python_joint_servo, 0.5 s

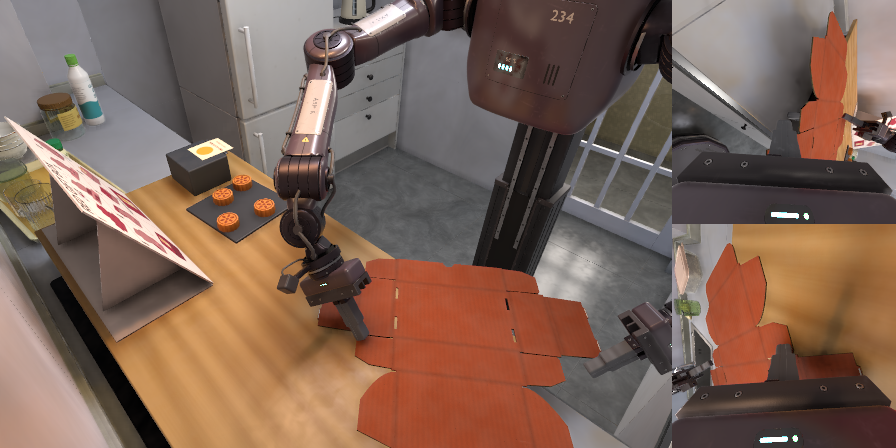R joints 76 17 -101 56 -42 27 -63, 598 22 105, 0 65 -76, 31 -72 -61, 0. L joints 43 97 -103 117 14 8 -43, 377 331 94, 64 -45 -63, 38 -52 76, 0. Torso joints 863. Camera 938 313 711, -54 -55 -64, -71 70 -1
right.servo_j([1.325, 0.304, -1.763, 0.975, -0.735, 0.480, -1.094])
right.gripper.move(0.000)
left.servo_j([0.742, 1.694, -1.802, 2.036, 0.244, 0.136, -0.743])
left.gripper.move(0.000)
torso.move(0.863)

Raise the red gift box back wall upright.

right.servo_j([1.347, 0.317, -1.754, 0.998, -0.756, 0.480, -1.084])
left.servo_j([0.751, 1.391, -1.873, 1.458, 0.571, 0.919, -0.487])
left.gripper.move(0.045)
torso.move(0.865)
